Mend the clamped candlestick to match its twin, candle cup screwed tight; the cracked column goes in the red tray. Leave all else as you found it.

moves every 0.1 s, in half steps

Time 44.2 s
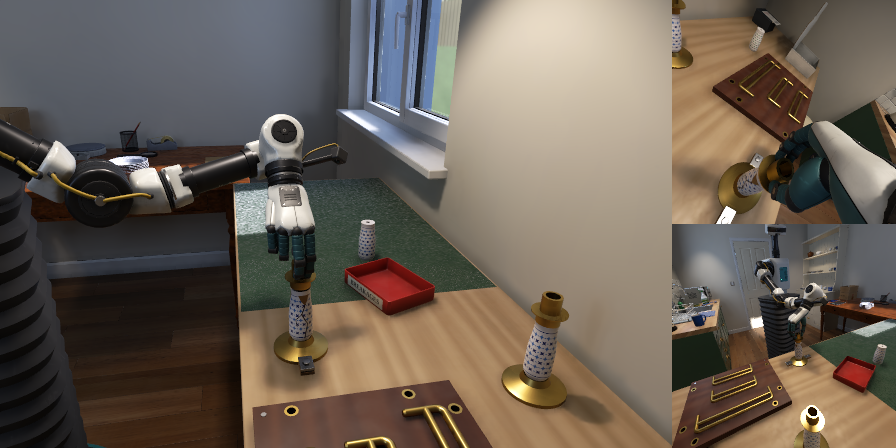C522 R487591426500600500523500403025t515526624i524567625m507567626r490540566l479539560e405560428

R498498500500488500500t501510498i499495499m500495498r500500499l500500499
R496496502500474500500t502521494i498490497m499490496r500500497l500500497
R496496502500450500500t502527491i498487496m499488495
R496496500500418500500t502524491i499488496r500500497l501500497
R496496500500396500500t501522492i499487496m500488495r500500497l501501498
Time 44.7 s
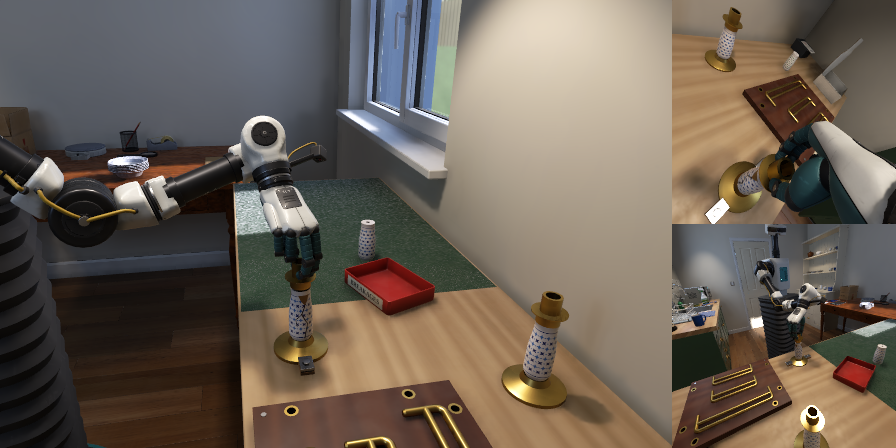C522 R486591426499600500561500421021t517529624i524566625m506565625r490540562l479540556e400567424

R496496498500386498500t500521493i499488497m500489496l501501498
R498496498500384498500t500519494i498489497r500500497l500500498
R498496500500384500500t499518494i498490497m500491497l500500498
R498496500500384500500t499516495i498491497m500492497r500501497l500500498
R498496500502384500500t498515496i499492498l500501498
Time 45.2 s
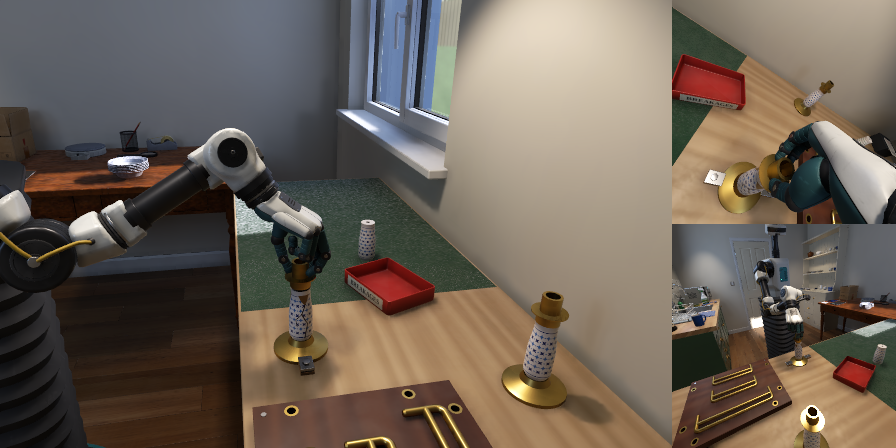C522 R486591426500600500600500506022t516529624i524566625m506565625r490540558l479540553e393576404

R498496500502384500500t498514496m500493498r500501498l500501498
R498496500500384500500
R498496500500384500500i499493498r499501499l500501499
R498496500500384502500t499513496
R498496500502386502500r500501499
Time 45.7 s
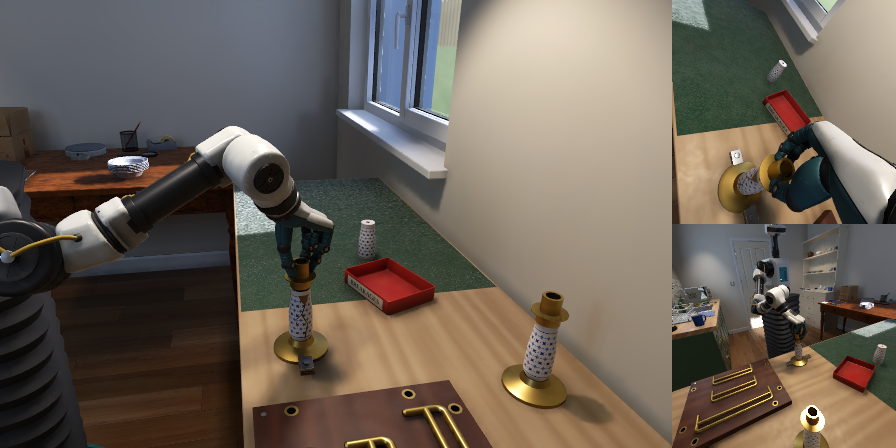C522 R486591426500600499550501586022t515528624i524565625m506565625r490542557l478542551e402567384

R500496500502386502500
R500496498502394502500
R498496500500406500500t499516496i498492498r499501499
R498496500500418500500
R498496500500432500500
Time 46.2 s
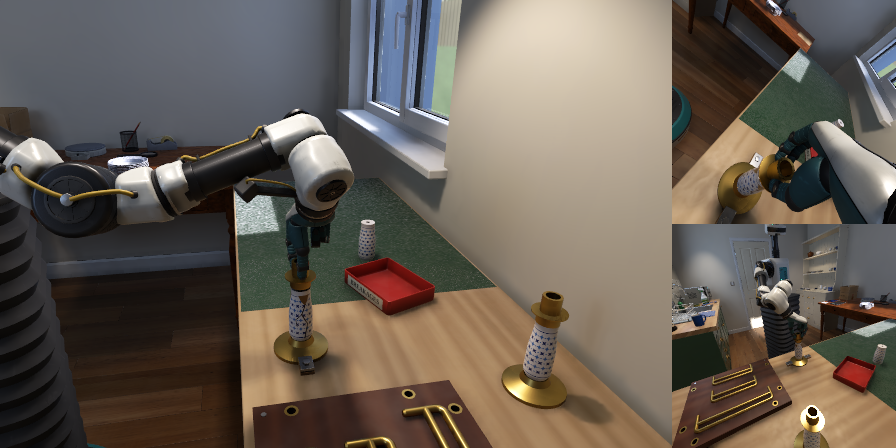C522 R487591426500600501472499596022t516529624i524566625m506565625r490543556l478542551e417552395

R498496500500458500500r500501500
R496496500498484500500t498514496i499492498
R496496500t498513496
Rt498512496i499493498m501494497
Rt498511497i499494498m501494498
